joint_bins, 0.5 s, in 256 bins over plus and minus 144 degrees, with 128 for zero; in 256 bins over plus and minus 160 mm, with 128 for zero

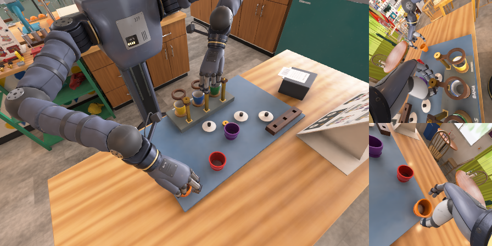R joints 82 41 -87 73 83 -50 3, 685 -209 93, 0 0 -100, 86 50 0, 71, tips 15 4 124, 24 90 126, 6 90 125, -10 41 66, -21 39 60. L joints 113 44 -115 115 96 -39 10, 485 78 166, 0 0 -100, -51 86 0, 23, tips 16 -26 125, 24 -65 126, 6 -64 125, -10 -41 56, -22 -41 51. Torso joints 701. Base. Camera 860 -269 589, -54 32 -78, 61 78 -10

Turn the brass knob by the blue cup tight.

128 128 128 128 128 128 128 188 128 128 128 128 128 128 128 128 128 128 128 128 128 128 128 127 122 131 135 102 107 186 100 127 131 128 127 123 127 128 123 128 128 129 132 129 128 132 129 128 128 128
